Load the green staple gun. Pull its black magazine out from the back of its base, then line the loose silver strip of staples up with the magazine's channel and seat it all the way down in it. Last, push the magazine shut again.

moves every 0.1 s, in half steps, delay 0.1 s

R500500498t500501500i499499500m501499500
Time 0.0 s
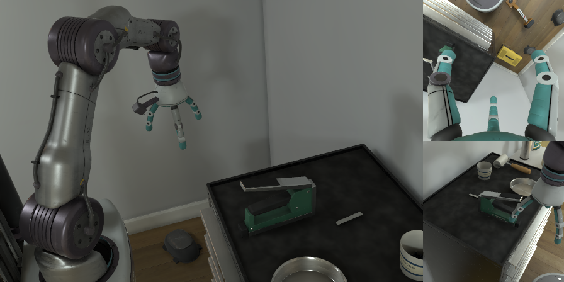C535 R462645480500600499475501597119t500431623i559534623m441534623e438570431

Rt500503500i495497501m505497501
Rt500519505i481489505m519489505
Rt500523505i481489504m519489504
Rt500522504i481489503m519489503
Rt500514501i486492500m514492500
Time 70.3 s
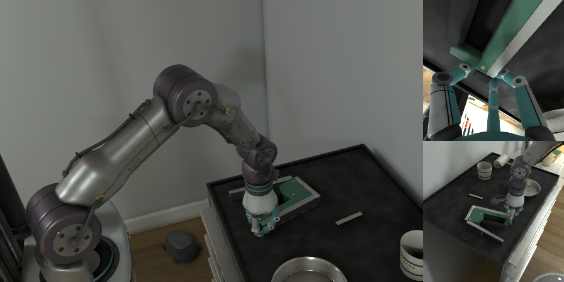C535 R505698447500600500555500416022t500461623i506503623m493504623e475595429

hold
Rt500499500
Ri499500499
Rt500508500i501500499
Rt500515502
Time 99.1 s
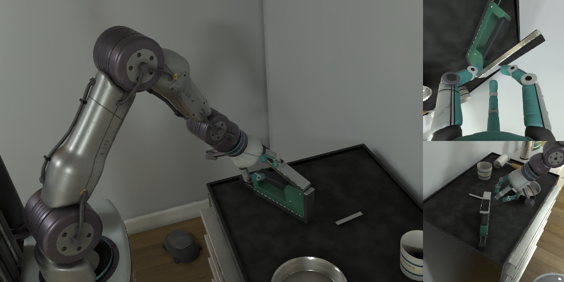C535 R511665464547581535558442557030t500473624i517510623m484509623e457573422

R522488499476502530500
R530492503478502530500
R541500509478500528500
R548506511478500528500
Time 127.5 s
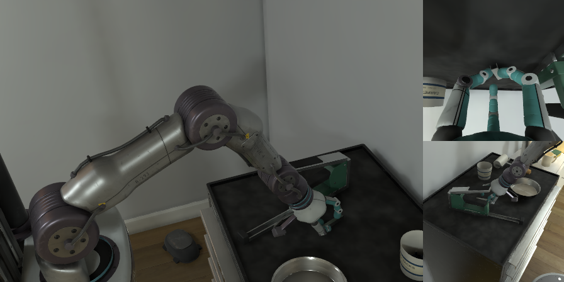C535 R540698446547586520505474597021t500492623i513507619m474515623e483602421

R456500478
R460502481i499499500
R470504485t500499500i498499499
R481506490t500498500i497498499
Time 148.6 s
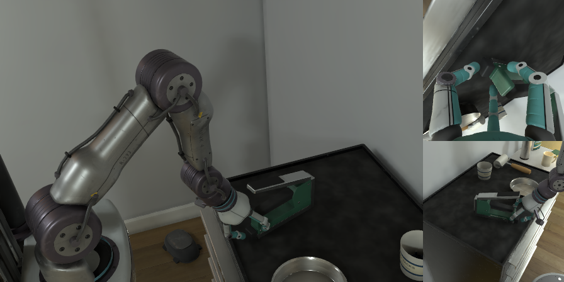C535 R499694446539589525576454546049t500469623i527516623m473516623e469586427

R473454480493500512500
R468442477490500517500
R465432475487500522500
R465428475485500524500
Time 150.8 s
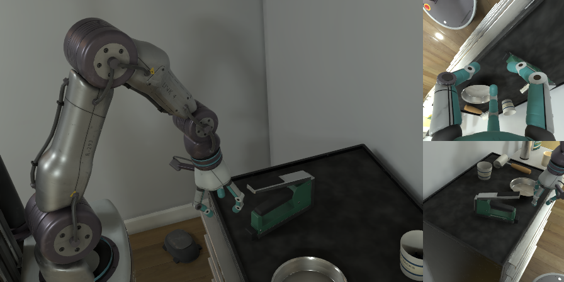C535 R485668437511599507585486552049t500469623i527516623m473516623e449566413

hold
hold
hold
hold
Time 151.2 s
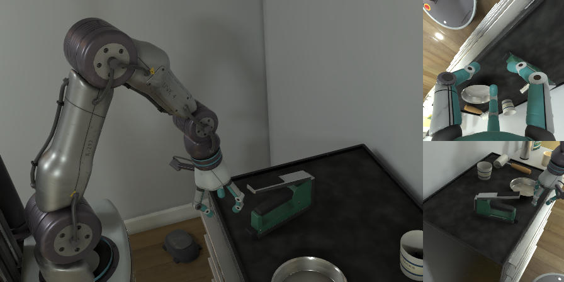C535 R485668437511599507585486552049t500469623i527516623m473516623e449566413

done
